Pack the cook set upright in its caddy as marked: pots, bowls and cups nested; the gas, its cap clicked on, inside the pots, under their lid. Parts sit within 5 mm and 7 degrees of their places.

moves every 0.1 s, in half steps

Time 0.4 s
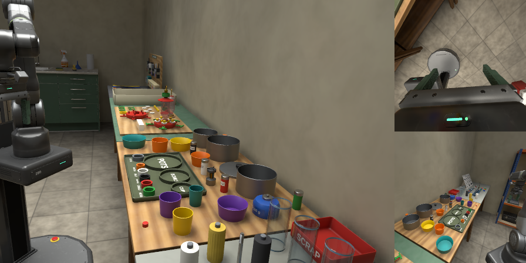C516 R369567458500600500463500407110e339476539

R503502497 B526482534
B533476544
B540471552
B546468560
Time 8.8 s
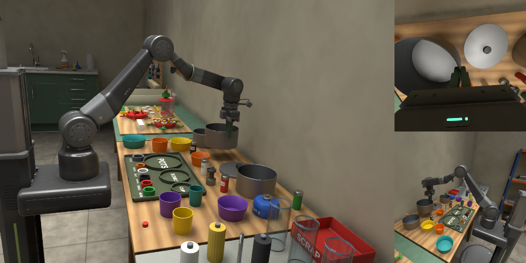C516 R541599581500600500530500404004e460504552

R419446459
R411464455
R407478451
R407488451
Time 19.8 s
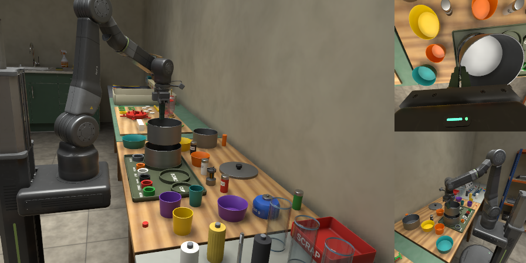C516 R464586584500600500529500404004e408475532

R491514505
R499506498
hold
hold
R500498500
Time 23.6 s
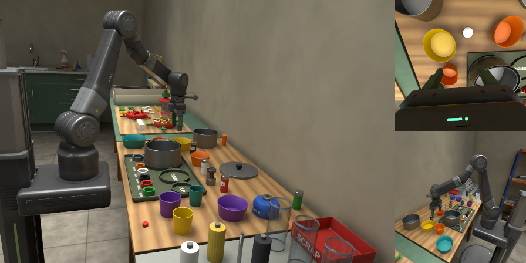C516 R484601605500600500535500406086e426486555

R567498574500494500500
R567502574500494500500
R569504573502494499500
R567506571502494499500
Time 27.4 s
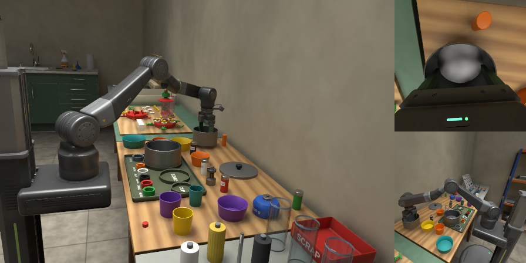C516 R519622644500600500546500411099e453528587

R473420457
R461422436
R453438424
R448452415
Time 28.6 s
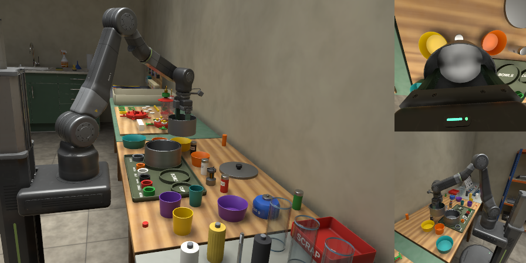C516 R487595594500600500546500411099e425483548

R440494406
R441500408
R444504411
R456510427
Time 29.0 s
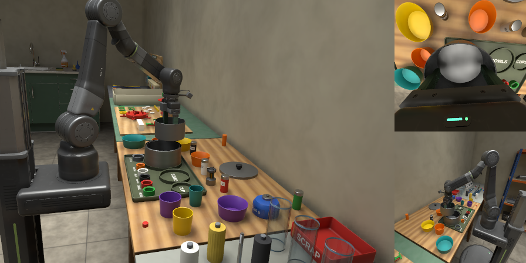C516 R474595574500600500546500411099e415477534

R467516447
R481516472
R492510488
R499506496
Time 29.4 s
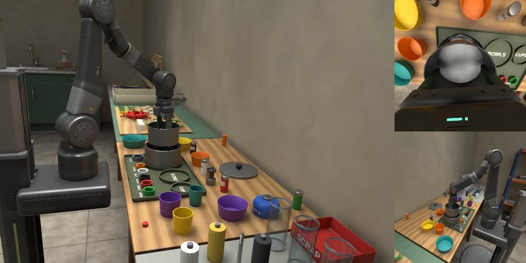C516 R470598567500600500546500411099e412476531

hold
hold
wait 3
R498498501
hold
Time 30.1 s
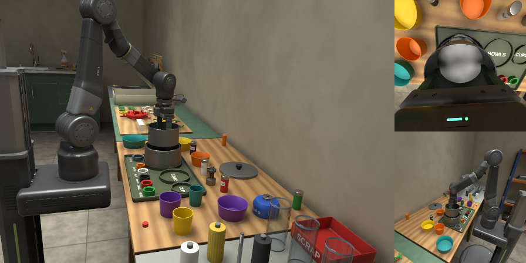C516 R470598567500600500546500411099e412476532

R500498500
hold
hold
R499514498
R497532497
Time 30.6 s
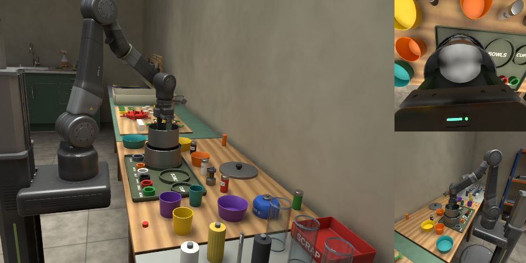C516 R470600567500600500546500411099e413476532

R499548498
R499556498
R499562498
R500560497
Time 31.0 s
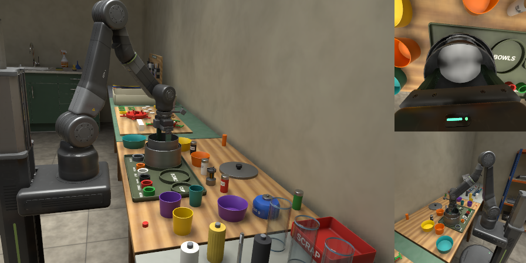C516 R469612566500600500546500411099e420479540

R500552497
R499540498
R499524498
R499512498
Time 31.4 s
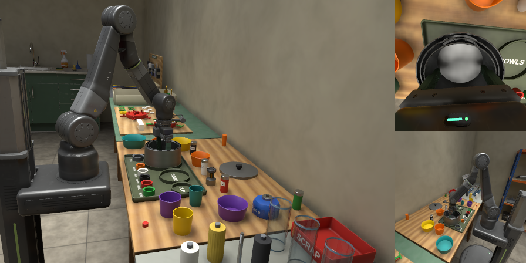C516 R470621566500600500546500411099e427483546

R499504498
hold
hold
R499498498500500500490
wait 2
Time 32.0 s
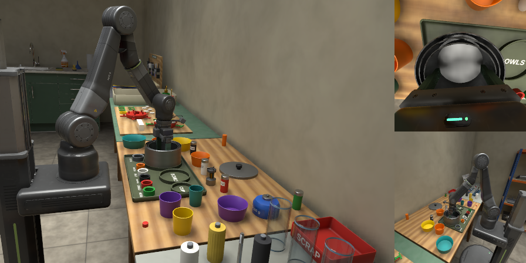C516 R470622566500600500546500411091e427483547

hold
hold
hold
R499476498
R499452498
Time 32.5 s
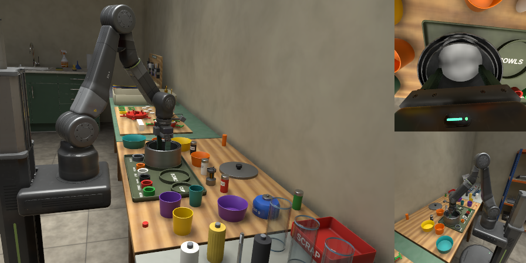C516 R470618566500600500546500411089e426482545

R497432500
R495424504
R480436525
R461456550500500500490
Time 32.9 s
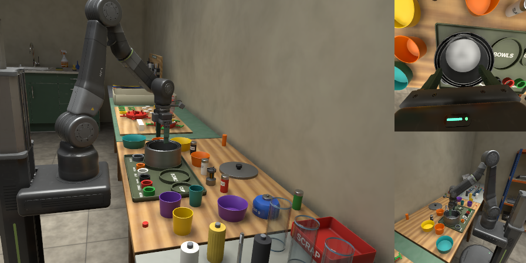C516 R467604570500600500546500411089e416477536

R445476571
R435492580
R433502585
R431508586
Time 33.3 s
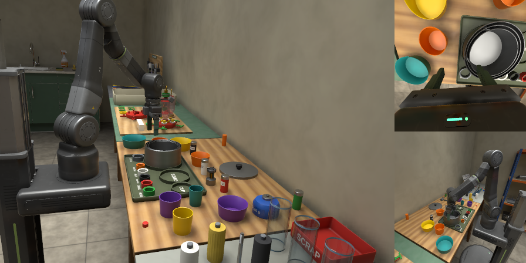C516 R455602585501600499546499411079e410477540

R431516586
R433520585
R436524585
R436526585
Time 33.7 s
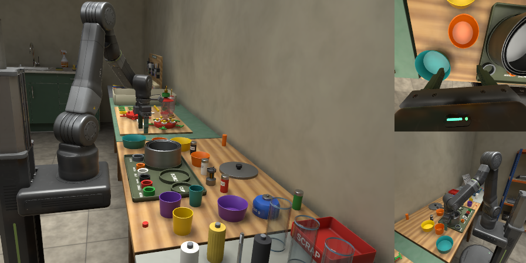C516 R439607607501600499546499411079e406480551

R436532582
R439536576
R452538560
R467534542
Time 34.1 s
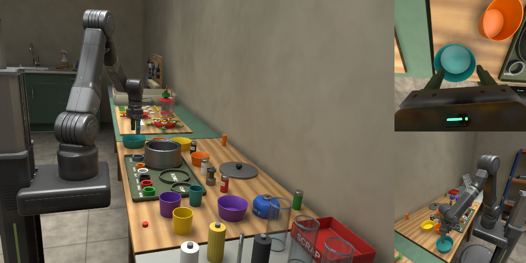C516 R427615622501600499546499411079e403486565

R483526520
R494516508
hold
hold
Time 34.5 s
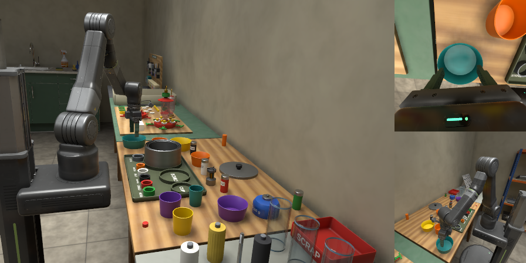C516 R425618624500600500546500411079e402488569

R500500497
hold
hold
hold
R500498497
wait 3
R500516497
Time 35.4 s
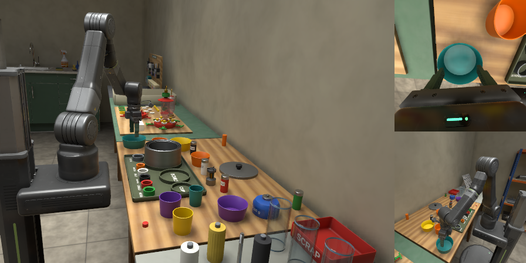C516 R425618624500600500546500411079e402488569

R499532498
R500538500
R502534499
R500524497
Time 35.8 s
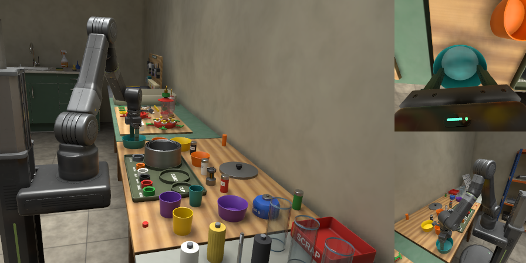C516 R426626624500600500546500411079e403492574

R500514497500500500514
hold
hold
hold
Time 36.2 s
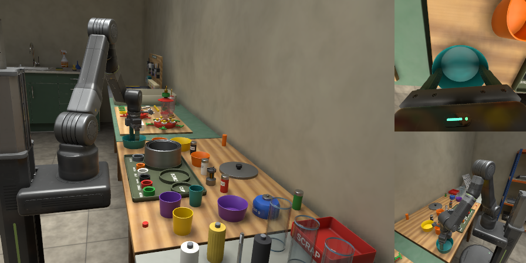C516 R425627624500600500546500411090e403493576

R499500498
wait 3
R500478497
R505452493
R513428481
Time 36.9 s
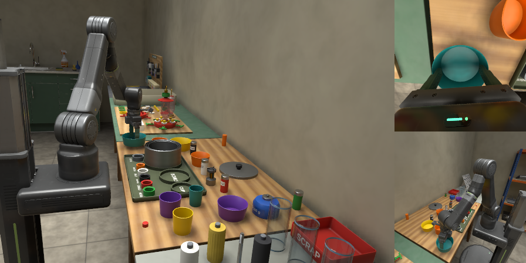C516 R426623623500600500546499411090e403490572

R522416465
R532420446
R542432432
R549444423
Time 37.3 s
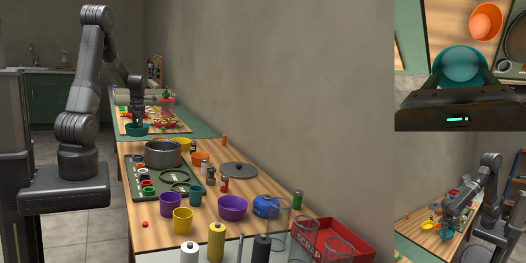C516 R432606613500600500546500411090e404481555

R553456417
R554466416
R556472415
R557478411
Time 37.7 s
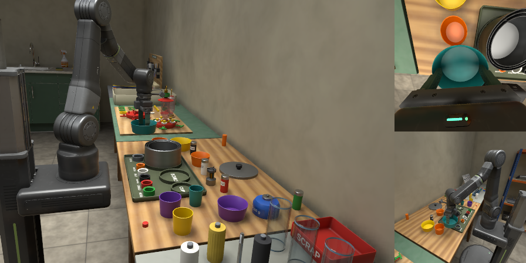C516 R444598595500600500546500411090e405476539

R556484409
R557490411
R559492409
R559496409
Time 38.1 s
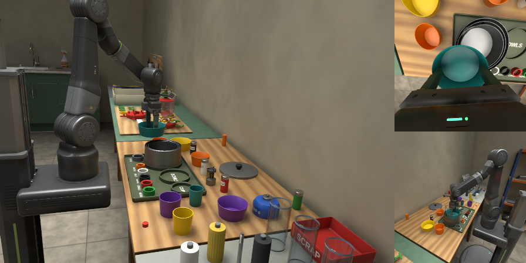C516 R455596578500600500546500411090e406475529

R559500409
R560502411
R560506411
R557510411
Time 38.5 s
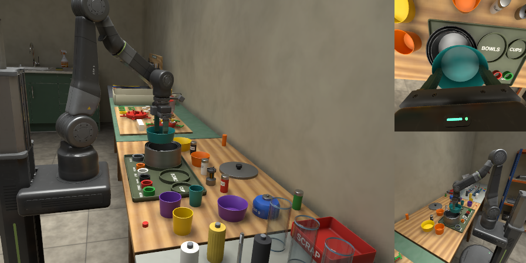C516 R469596556500600500546500411090e408474525

R557514411
R559518412
R557524413
R549530428
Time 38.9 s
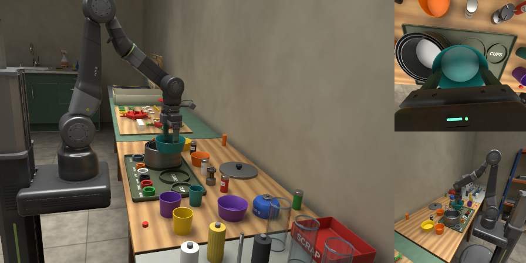C516 R481600537500600500546500411090e417476524

R535538446
R519552470
R505564490
R500564500
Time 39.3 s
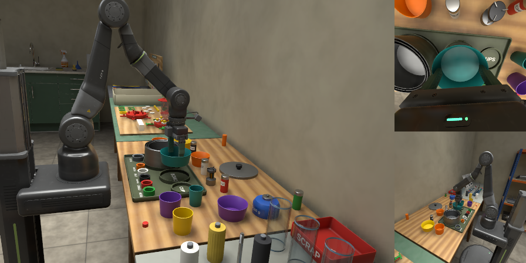C516 R486611529500600500546500411090e429479526

R500554500
R499534498
R497518500
hold
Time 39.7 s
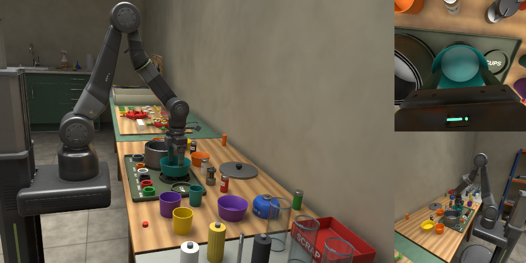C516 R486619530500600500546500411090e436482529

hold
R500498500
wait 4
R497498500
hold
hold
hold
R498512501
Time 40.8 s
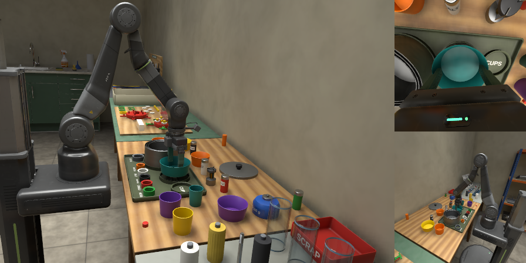C516 R486619530500600500546500411090e436482529

R498524501
R498526501
R500522500
R499518498
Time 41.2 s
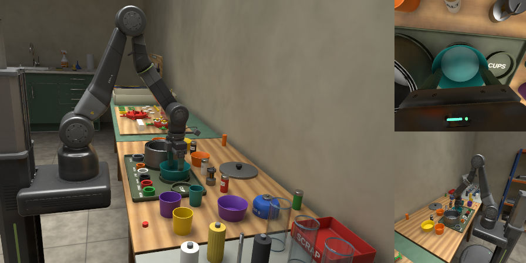C516 R486625530500600500546500411090e441485531

R499512498
R497504500
hold
R497500500501500502490
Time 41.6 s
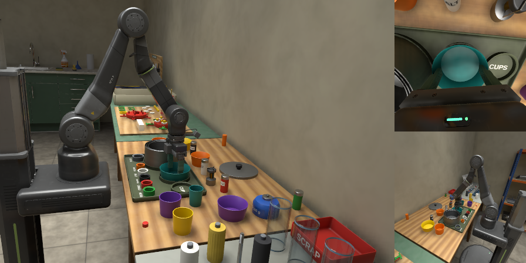C516 R486626530500600500546499411090e443486532

hold
hold
hold
hold
hold
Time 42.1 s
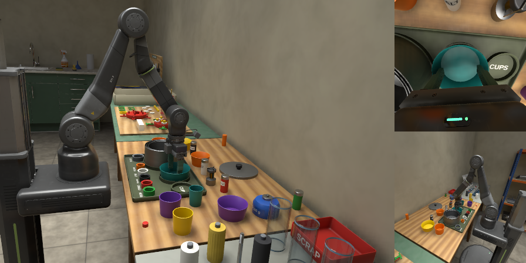C516 R486626530500600500546500411080e443486531

R499478498
R500452500
R498428504
R498418513499500498486
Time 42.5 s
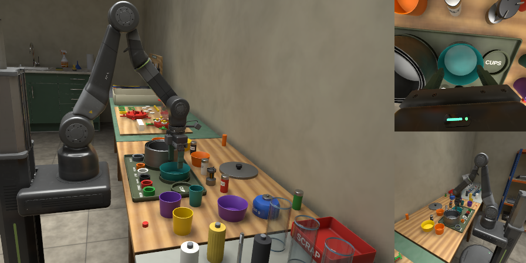C516 R486615531500600500546500411080e435482529

R497424539
R498440568500500500500
R501460589
R501474599
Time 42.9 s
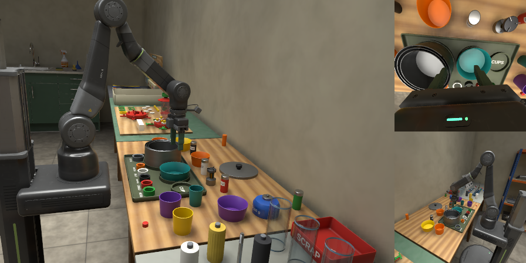C516 R486603546500600499546499411066e424478529

R500488603
R500496603
R500502603
R500504603
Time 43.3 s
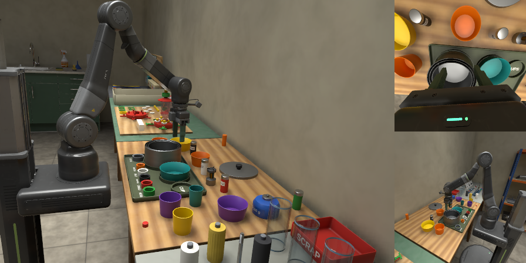C516 R486603569500600499546499411066e425480538

R500508603
R500512603
R500516601
R500518601
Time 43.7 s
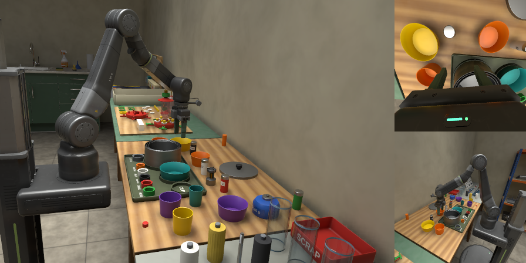C516 R486606592500600499546499411066e429485550

R500522601
R500524601
R500528595
R499532588
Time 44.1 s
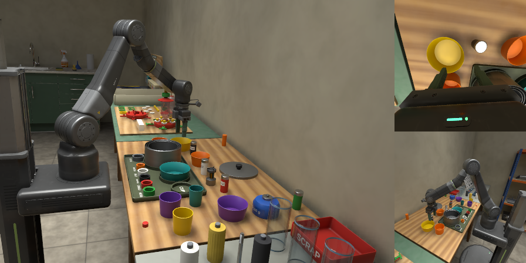C516 R487612613500600499546499411066e432493565

R499532569
R498528547
R498518523
R501510507
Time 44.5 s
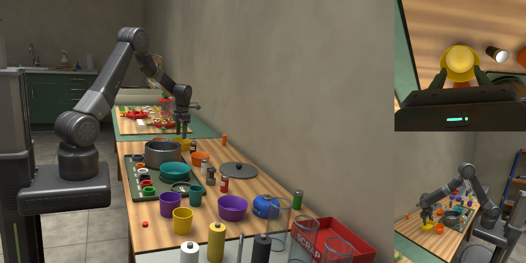C516 R487617623500600499546499411066e434500573

R500506500
hold
hold
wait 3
R499496496
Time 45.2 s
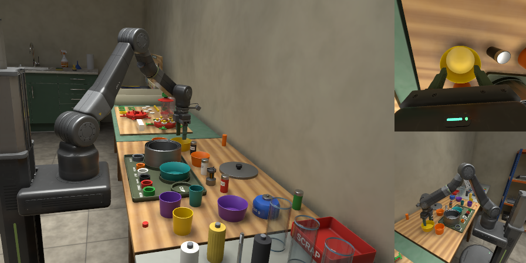C516 R487618623500600500546500411066e435500574

hold
R499498496
hold
hold
R499514498
